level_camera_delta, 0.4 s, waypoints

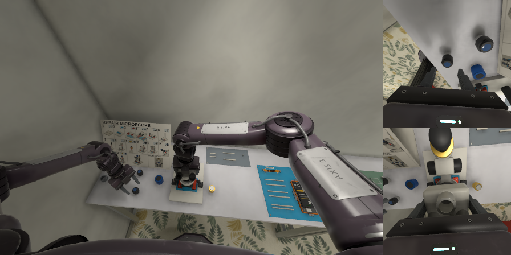R -22 649 295, 0 100 2, 100 0 -8, 90. L -308 750 256, 28 94 -20, 57 0 82, 54. Base. Head 5 48. Camera 837, 0 74 67, 100 0 0

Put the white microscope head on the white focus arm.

R500507500500501500490 L500500500501501500500 B501500500
